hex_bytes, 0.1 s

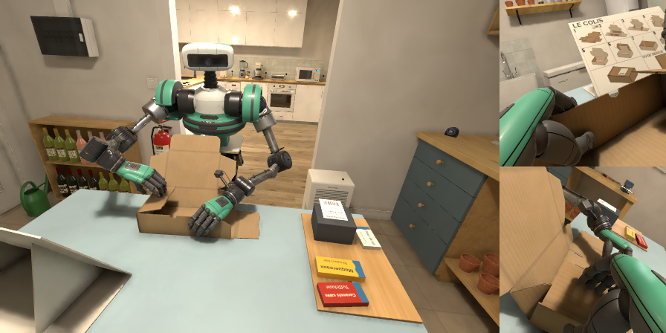R -325 438 699, 18 96 19, 98 -17 -6, 58, tips 15 10 124, 21 83 125, 4 82 125, -13 84 121, -28 86 109. L -159 506 594, -61 74 -29, 25 53 81, 2, tips 18 -42 122, 21 -65 125, 4 -55 125, -13 -56 122, -27 -59 108. Base. Camera 1341, 2 43 90, 100 -4 0

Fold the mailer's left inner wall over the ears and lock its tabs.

80080080080080080065D80080080080080080080080080080080080080080080085A7787307EF7FC80EAA37FC8318088007D78078017D58038007EC8007FF7E0807800800800
